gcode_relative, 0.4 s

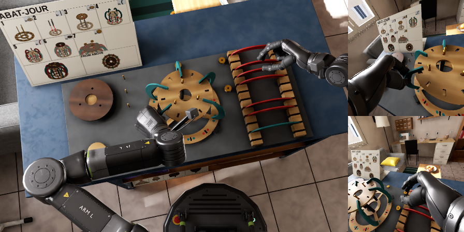R 563 -78 238, -10 69 -71, 97 24 10, 16, tips 15 32 125, 24 63 126, 7 62 125, -10 41 66, -21 39 60. L 408 250 172, 25 -12 -96, -66 -75 -8, 0, tips 15 -38 124, 24 -51 126, 6 -54 126, -10 -43 56, -22 -42 51. Base. Camera 138 190 1165, 27 1 -96, 0 -100 -1

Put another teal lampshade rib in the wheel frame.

T1 G91 G1 X0.0 Y0.0 Z0.0 A0.0 B0.0 C0.0 S16.1
T2 G91 G1 X-0.2 Y-0.8 Z-1.9 A0.6 B0.7 C0.6 S0.3
